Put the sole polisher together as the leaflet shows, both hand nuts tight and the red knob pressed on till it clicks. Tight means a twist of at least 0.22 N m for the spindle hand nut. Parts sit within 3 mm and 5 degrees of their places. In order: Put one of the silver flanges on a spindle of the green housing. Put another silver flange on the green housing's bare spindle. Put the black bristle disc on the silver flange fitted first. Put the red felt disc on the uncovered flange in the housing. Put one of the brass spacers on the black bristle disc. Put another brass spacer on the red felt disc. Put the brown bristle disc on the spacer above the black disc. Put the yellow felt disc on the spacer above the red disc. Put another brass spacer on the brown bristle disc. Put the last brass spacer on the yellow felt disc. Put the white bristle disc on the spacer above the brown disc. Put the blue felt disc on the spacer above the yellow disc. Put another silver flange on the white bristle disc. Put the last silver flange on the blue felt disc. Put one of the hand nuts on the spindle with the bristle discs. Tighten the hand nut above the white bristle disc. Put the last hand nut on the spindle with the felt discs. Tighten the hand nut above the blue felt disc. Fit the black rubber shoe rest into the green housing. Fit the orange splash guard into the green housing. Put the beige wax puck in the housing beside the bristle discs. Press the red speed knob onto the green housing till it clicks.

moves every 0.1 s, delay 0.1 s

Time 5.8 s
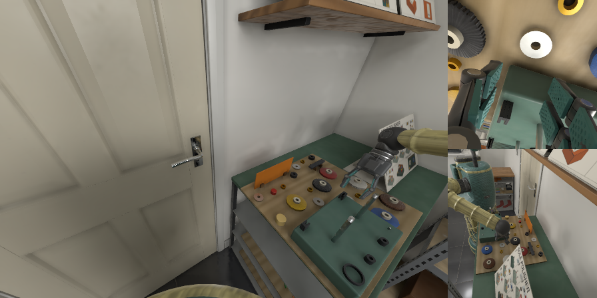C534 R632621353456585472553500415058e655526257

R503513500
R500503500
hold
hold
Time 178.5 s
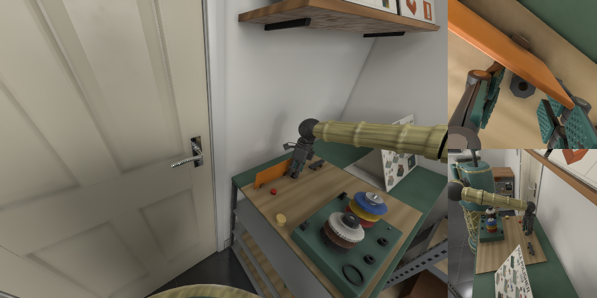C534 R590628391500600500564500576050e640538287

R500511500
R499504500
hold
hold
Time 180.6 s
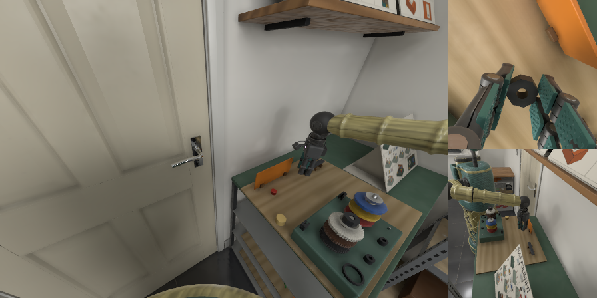C534 R595615380500600501526499596032e647534276

R510475476499461499500e515499476
R510475475499461500500e515499475
R510477474499461500500e515500475
R510478474499462500500e515502475
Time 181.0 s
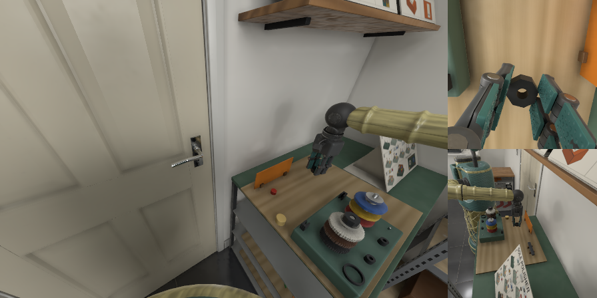C534 R599604369500600500467500595032e654533265

R510478474499462499500e514502475
R511479473499461499500e513502474
R510480472499461500500e513503473
R511481471499462500500e513505474
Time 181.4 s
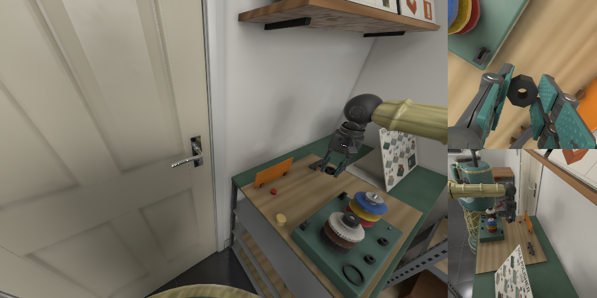C534 R604594357501600500420500560032e661534253

R512481471499462500500e513505473
R511483471499461500500e512506473
R511486470499464500500e512507472
R511490472499474500500e511508473
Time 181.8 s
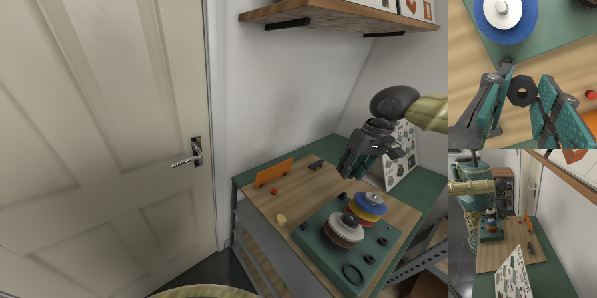C534 R609587344500600500400500506032e667536241

R510494476500484500500
R506498486499492500500
R501499496499498500500
hold
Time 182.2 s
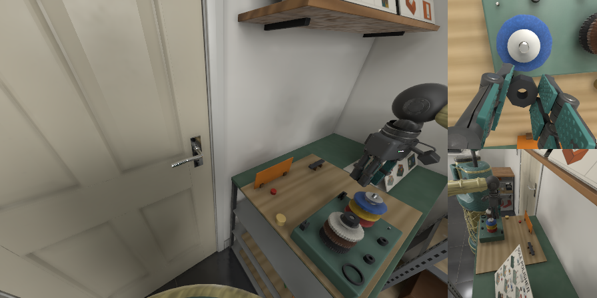C534 R612584336500600500401500485032e670539231

hold
R504501489
R509502478
R510504474
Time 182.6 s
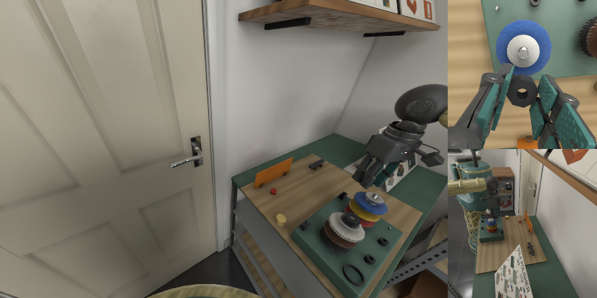C534 R614585333500600500401500485032e671539229

R509506477
R505507488
R501506497
R499506500
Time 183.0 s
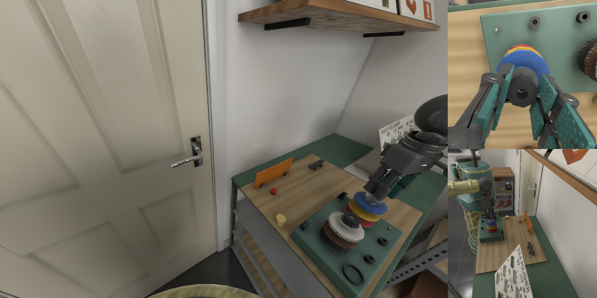C534 R617587325500600500401500485032e673541219

R499506500
R500503500
hold
hold
R500501500500522500500e500500500
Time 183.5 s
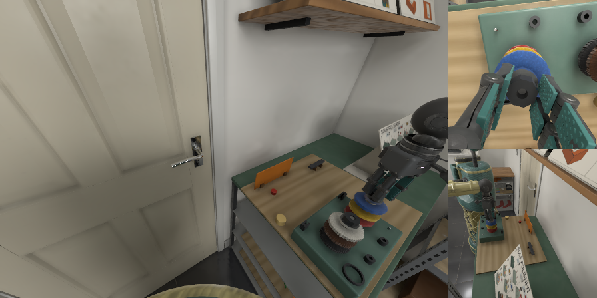C534 R617589325500600500401500485032e674542220

R500501500500544500500
R500501500500552500500e498492497
R499501500500553500500
R499501500500553500500e497489497
